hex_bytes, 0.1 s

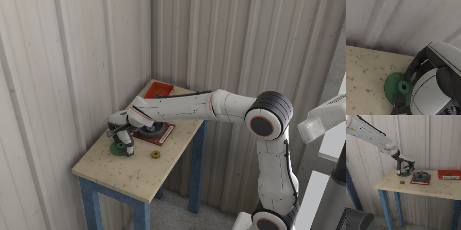R -161 1131 1146, -1 100 0, -53 0 85, 23, tips 24 35 155, 24 97 156, 9 62 106, -14 57 94, -30 55 85. Camera 1880, 1 65 76, 100 -2 0

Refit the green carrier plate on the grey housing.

8037FA805800800800D4C800800800800800800800800800800800800800800800
